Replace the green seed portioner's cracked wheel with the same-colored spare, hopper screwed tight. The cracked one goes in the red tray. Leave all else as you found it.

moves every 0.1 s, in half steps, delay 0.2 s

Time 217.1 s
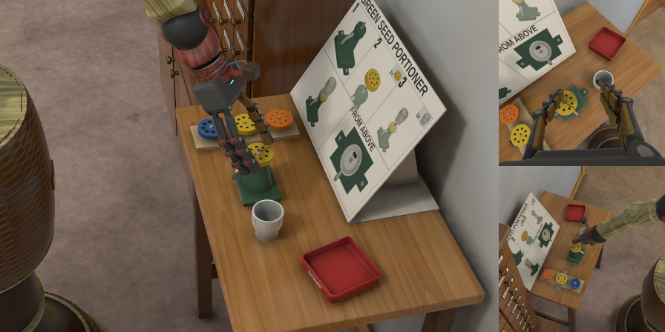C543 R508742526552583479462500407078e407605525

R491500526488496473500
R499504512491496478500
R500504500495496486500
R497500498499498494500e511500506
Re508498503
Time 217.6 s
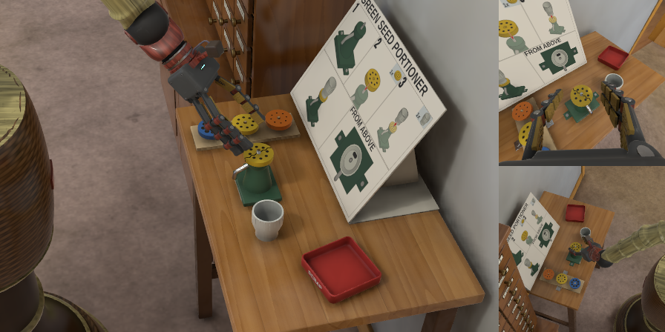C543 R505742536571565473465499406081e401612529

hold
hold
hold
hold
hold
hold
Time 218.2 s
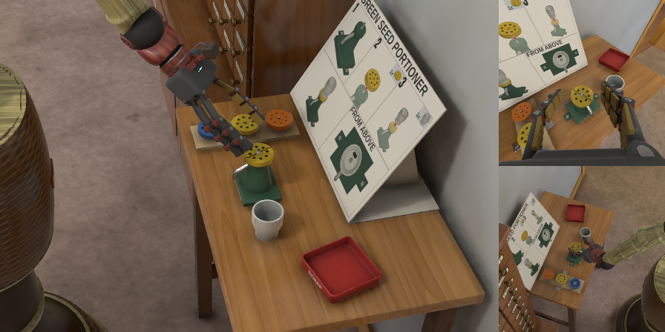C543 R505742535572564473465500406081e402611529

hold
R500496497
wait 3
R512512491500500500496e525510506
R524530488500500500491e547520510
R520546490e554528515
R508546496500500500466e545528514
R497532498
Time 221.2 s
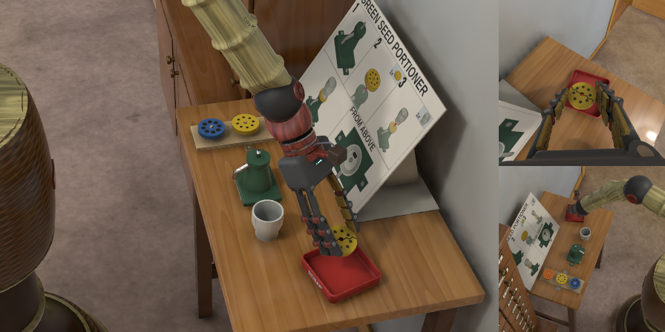C543 R548758480540584465433501426057e455618509

hold
R496496502500500500500
hold
hold
R497498500
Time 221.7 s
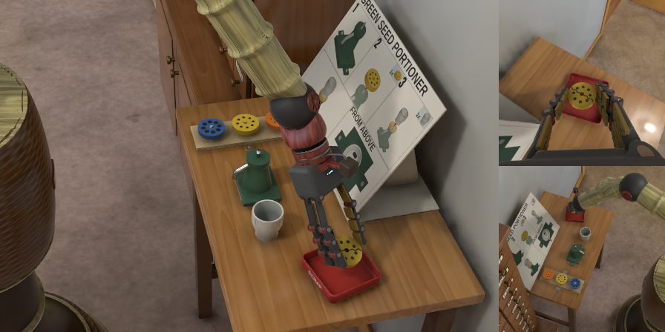C543 R549760479537586464431500428057e458619508

hold
R496494502
R496494505
R496496505
hold
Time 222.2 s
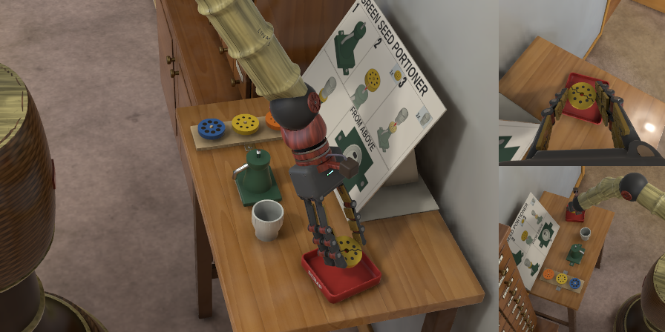C543 R549760479537586465431500428057e458618508

hold
hold
R496516502
R496534502
R493546502
R498536503
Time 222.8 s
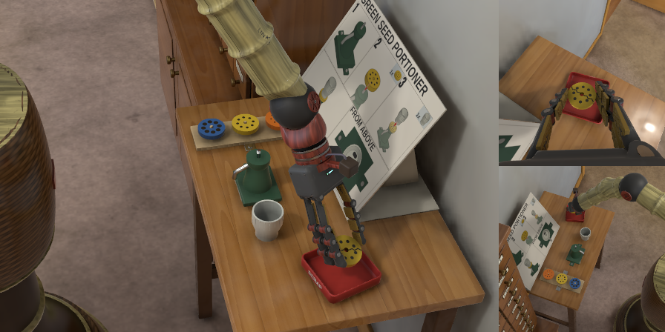C543 R549762480537586465431500428057e459622508

R496524502
R497508500
hold
hold
hold
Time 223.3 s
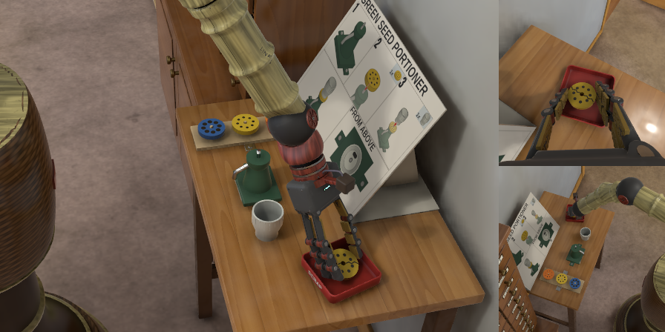C543 R549770480538586464431500428057e460627508

hold
R497498500500500500510
R497498500500500500508
hold
hold
hold
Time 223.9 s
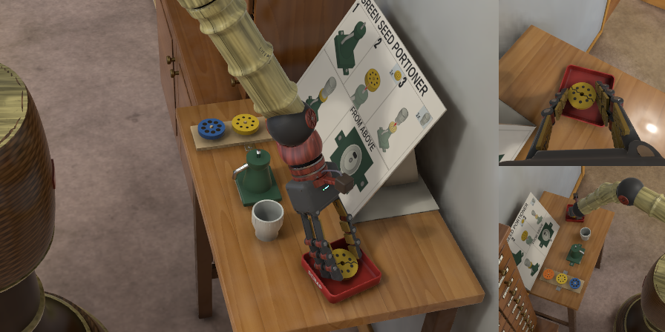C543 R548770480538586464431500428059e460627508

hold
R499482502
R499458502
R491440516498492499503
R476442542496480495500
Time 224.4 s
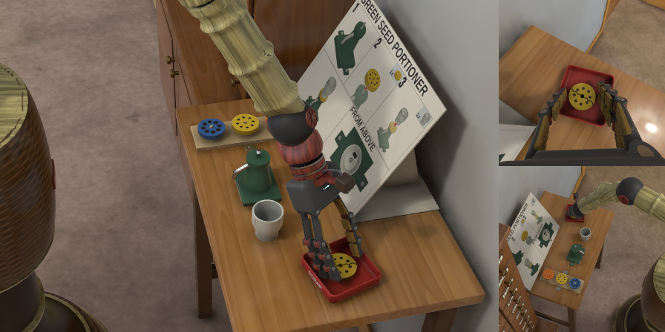C543 R549767480538586464431500428065e459624508

R463450570496474492505
R454456588496476492500
R451460596498480493500e448470543
R449464597499484494500
R449466597500488497500
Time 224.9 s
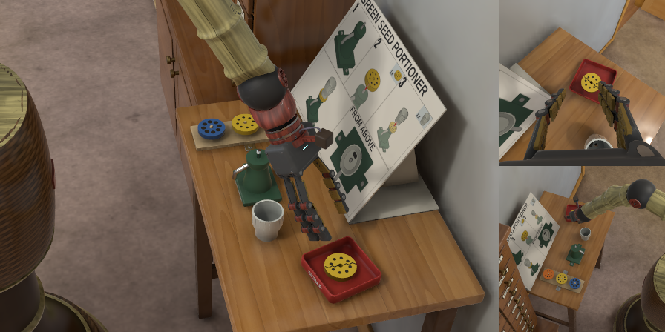C543 R541755495548582469444501417070e447615514

R448466596500488497500
R447466598500488497503
R447466598500490497500
R448468599500490497504
R449472597500488497500
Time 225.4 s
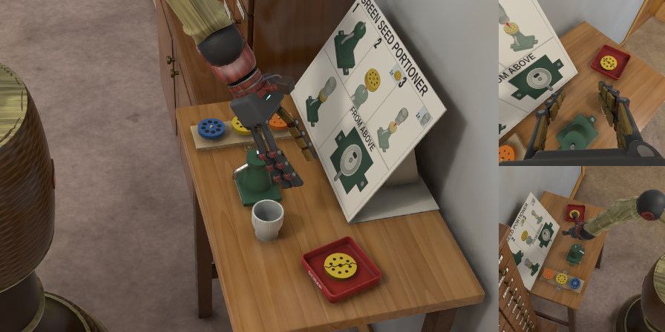C543 R526745523555579475455502411070e429605527

R449474597500486497505
R447478598498484496500
R447482600498484496505
R445490599498482496500
R450500600498478493500
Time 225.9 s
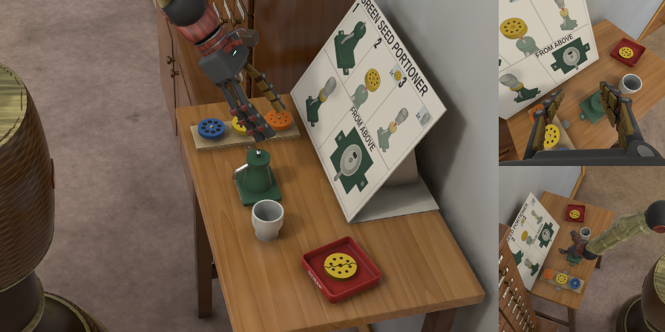C543 R512740549561577480467502406078e417601537

R449518594498474493500
R455542584499472492500
R465566566497470490500
R476576542499472492503e510568523
R488568519499480494500
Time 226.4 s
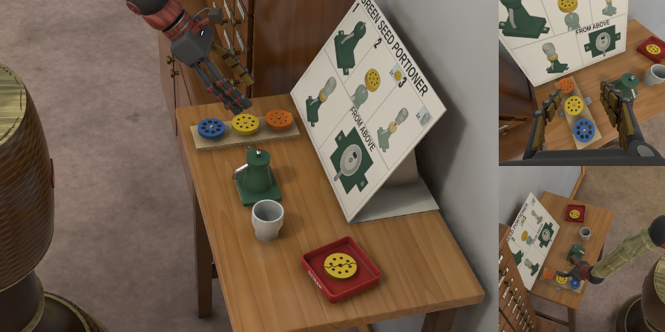C543 R501745571569572491486501401078e410605544

R496546502501488496500e520540510
R500518497501494498500e512518504
R498500496e507506500
Re504504501
hold
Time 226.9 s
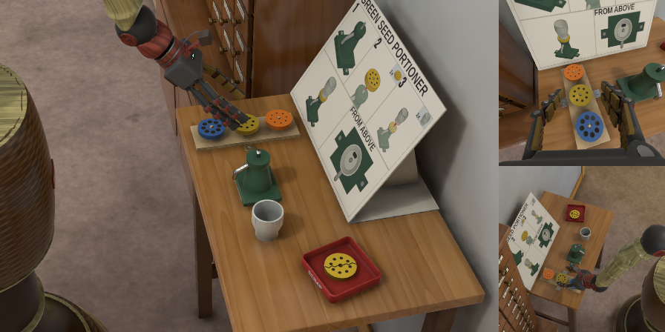C543 R500758575572569499499500400081e412617547

hold
hold
hold
hold
hold
hold
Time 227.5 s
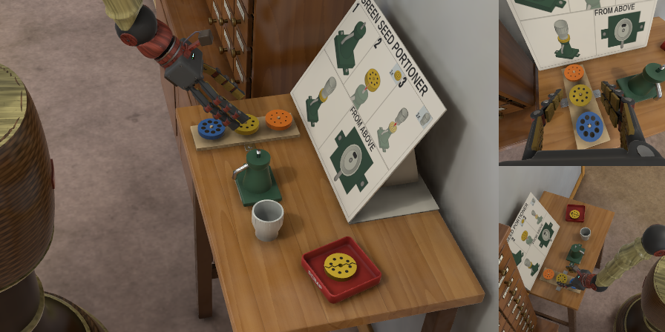C543 R499758575572569499499500400081e412617547

R501498496
hold
R501496496
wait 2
R510512503501500498496
R521528508501500498491
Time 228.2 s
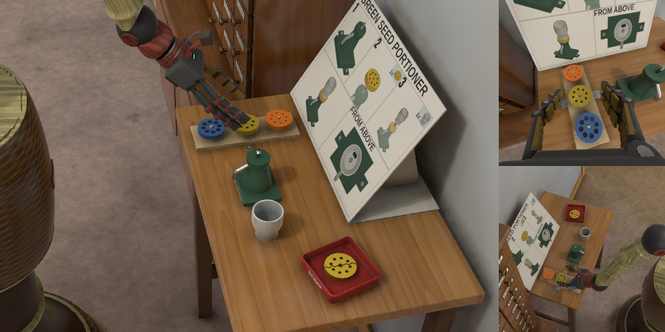C543 R500758575572569499499500400081e413617547

R516542505e536540522
R506540502500500500465e535532524
R497528498e522524517
R496512499e511516508
R497500498e505506504
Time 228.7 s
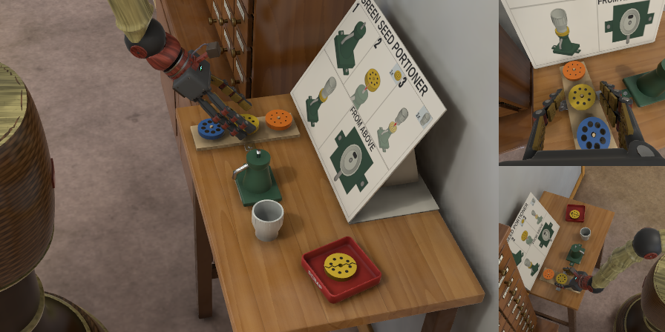C543 R503767576572569499499500400073e418623551

Re506504502
hold
hold
R500472497500502500500
R501446488500506500500
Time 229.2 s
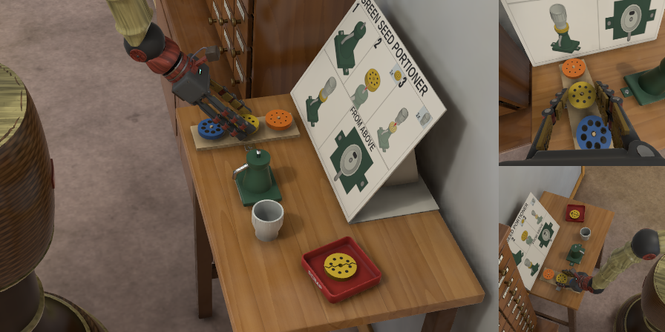C543 R503768576572569499499500400056e419625552

R504426461500514500500
R507424430500518500500
R510426413500518500500
R514430405500516500500
R513436400498516499500
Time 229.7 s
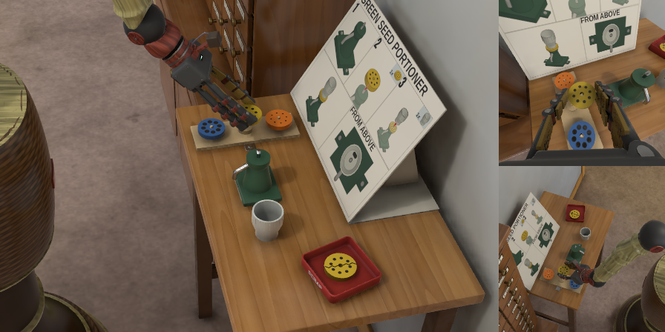C543 R504754567572569493490501401056e416614547

R513440400498516499500
R513454397497520500500
R513470400499524502500
R508504426500522500500
R503532460498518499500
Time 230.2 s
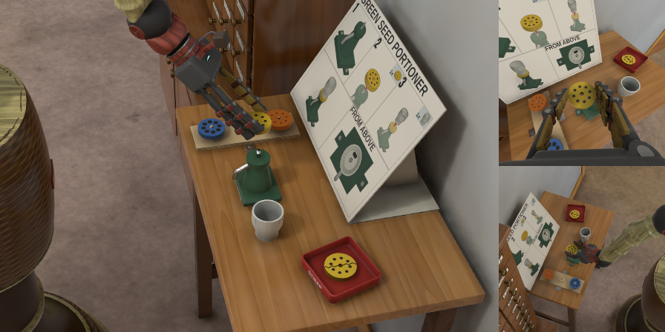C543 R508739539569570481473501404056e413601532

R498538483498512499500
R498522496
R497506498
R495500496500500500500
R496498495
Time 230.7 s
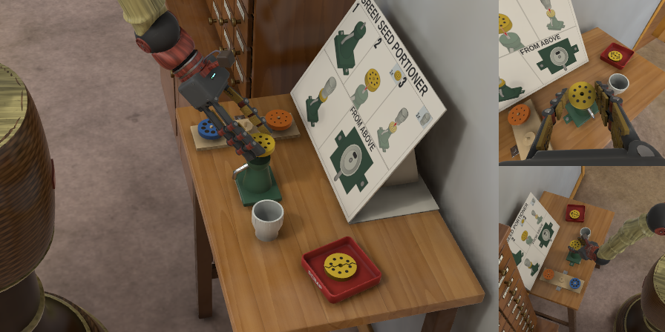C543 R509746534568569475465500406056e417606534

hold
hold
R501500498
R501504498499500502500
R500508497
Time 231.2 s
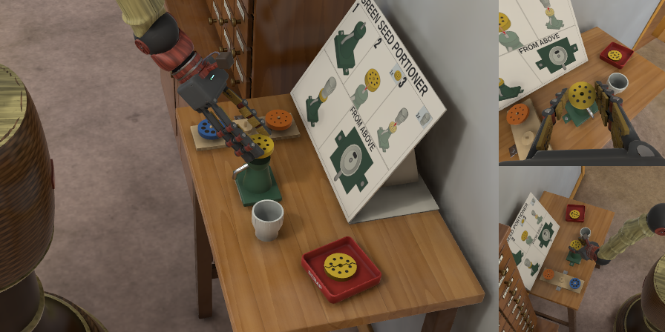C543 R509746534568569475465500406056e418606534

R500508497
R497508498
R500510497
R500508497
R498508499
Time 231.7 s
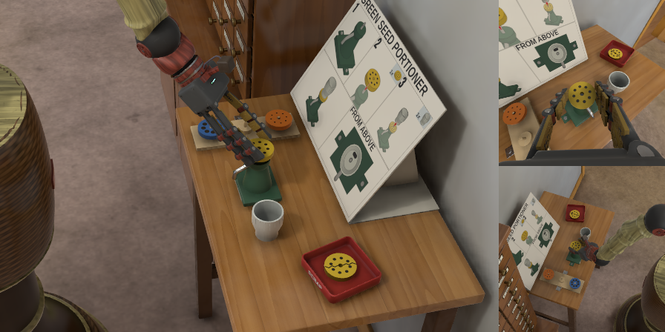C543 R509749534567569474465499406056e419608534

R497508498
R497508498
R500506497
R500502497
hold
